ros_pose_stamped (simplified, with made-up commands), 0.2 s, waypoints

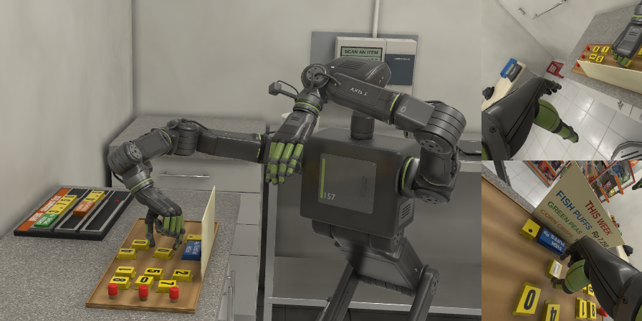R 549 -260 40, 17 7 -98, -34 94 1, 27, tips 15 17 124, 15 75 125, 6 44 74, -10 40 66, -21 39 59. L 427 -8 238, 0 0 -100, -100 0 0, 96, tips 15 12 123, 21 -106 124, 4 -106 125, -13 -107 122, -28 -104 102. Base. Camera 1713 714 671, -81 -53 -27, -55 83 3
right_pose: {position: {x: 0.5489, y: -0.2596, z: 0.0399}, orientation: {x: -0.171, y: 0.981, z: 0.020, w: 0.093}}
right_gripper: {position: 0.0271}
right_thumb: {thumb_x: 0.0151, thumb_y: 0.0173, thumb_z: 0.1243}
right_index: {index_x: 0.0152, index_y: 0.0754, index_z: 0.1253}
right_middle: {middle_x: 0.0061, middle_y: 0.0435, middle_z: 0.0738}
right_ring: {ring_x: -0.0099, ring_y: 0.0400, ring_z: 0.0657}
right_little: {little_x: -0.0211, little_y: 0.0386, little_z: 0.0594}
left_pose: {position: {x: 0.4269, y: -0.0084, z: 0.2376}, orientation: {x: 0.707, y: -0.707, z: -0.001, w: 0.000}}
left_gripper: {position: 0.0960}
left_thumb: {thumb_x: 0.0151, thumb_y: 0.0120, thumb_z: 0.1231}
left_index: {index_x: 0.0211, index_y: -0.1057, index_z: 0.1242}
left_middle: {middle_x: 0.0040, middle_y: -0.1062, middle_z: 0.1253}
left_ring: {ring_x: -0.0125, ring_y: -0.1069, ring_z: 0.1215}
left_little: {little_x: -0.0281, little_y: -0.1044, little_z: 0.1022}
base: {forward: 0.0000, left: 0.0000, turn_left: 0.000}

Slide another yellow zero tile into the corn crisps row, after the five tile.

right_pose: {position: {x: 0.5483, y: -0.2593, z: 0.0306}, orientation: {x: -0.171, y: 0.980, z: 0.015, w: 0.095}}
right_gripper: {position: 0.0275}
right_thumb: {thumb_x: 0.0152, thumb_y: 0.0172, thumb_z: 0.1243}
right_index: {index_x: 0.0156, index_y: 0.0752, index_z: 0.1253}
right_middle: {middle_x: 0.0059, middle_y: 0.0437, middle_z: 0.0738}
right_ring: {ring_x: -0.0099, ring_y: 0.0401, ring_z: 0.0659}
right_little: {little_x: -0.0208, little_y: 0.0387, little_z: 0.0594}
left_pose: {position: {x: 0.4267, y: -0.0087, z: 0.2376}, orientation: {x: 0.707, y: -0.707, z: -0.001, w: 0.000}}
base: {forward: 0.0001, left: 0.0001, turn_left: 0.000}
